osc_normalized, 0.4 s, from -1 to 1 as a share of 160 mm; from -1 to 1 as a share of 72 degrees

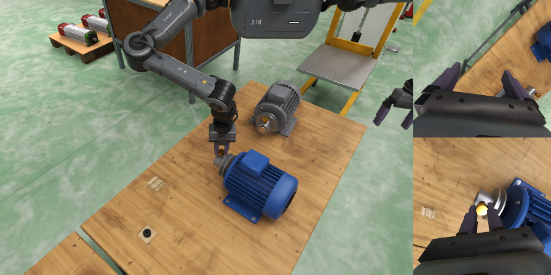R 377 -189 153, 0 0 -100, 0 100 0, 26. L 351 405 284, 13 -13 -98, -3 -99 13, 94. Base. Camera 1057 -233 924, -70 -1 -72, -2 100 0

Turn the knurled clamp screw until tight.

[0.000, 0.000, 0.000, 0.000, 0.000, 0.099, 0.13, 0.000, 0.000, 0.000, 0.000, 0.000, 0.000, -1.00, 0.000, 0.000, 0.000]
